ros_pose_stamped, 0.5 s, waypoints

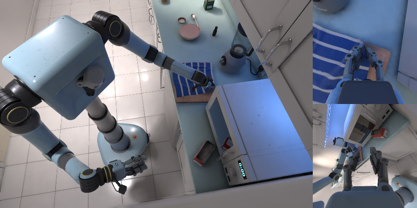R 454 -90 312, 48 80 -36, 29 -53 -79, 30. L 483 603 60, 35 51 -78, 81 -59 -2, 3. Camera 592 -163 1147, -28 36 -89, 81 59 -2
right_pose: {position: {x: 0.4535, y: -0.0897, z: 0.3124}, orientation: {x: -0.826, y: -0.005, z: -0.292, w: 0.482}}
right_gripper: {position: 0.0302}
left_pose: {position: {x: 0.4831, y: 0.6025, z: 0.0595}, orientation: {x: -0.842, y: -0.426, z: -0.290, w: 0.157}}
left_gripper: {position: 0.0034}

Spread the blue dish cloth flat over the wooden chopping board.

right_pose: {position: {x: 0.4536, y: -0.0896, z: 0.3123}, orientation: {x: -0.825, y: -0.006, z: -0.292, w: 0.484}}
left_pose: {position: {x: 0.4929, y: 0.6044, z: 0.0476}, orientation: {x: -0.841, y: -0.427, z: -0.293, w: 0.157}}
left_gripper: {position: 0.0061}
